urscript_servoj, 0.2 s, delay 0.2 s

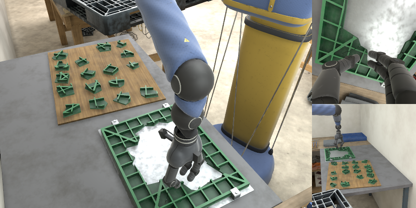R joints 85 -1 -110 66 -70 4 -19, 817 164 59, -2 0 -100, -100 4 2, 22, tips 0 -23 177, 15 21 178, -15 21 178. Torso joints 875. Base. Camera 1216 430 754, -55 -52 -65, -68 73 0
servoj([1.4783, -0.0184, -1.9160, 1.1570, -1.2259, 0.0684, -0.3309])
rq_move(218)
set_thumb([0.000, -0.023, 0.177])
set_index([0.015, 0.021, 0.178])
set_middle([-0.015, 0.021, 0.178])
set_torso([0.875])
set_base([0.000, 0.000, 0.0000])

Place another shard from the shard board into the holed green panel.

servoj([1.4815, -0.0228, -1.9148, 1.1506, -1.2343, 0.0771, -0.3332])
set_base([0.000, 0.000, -0.0005])
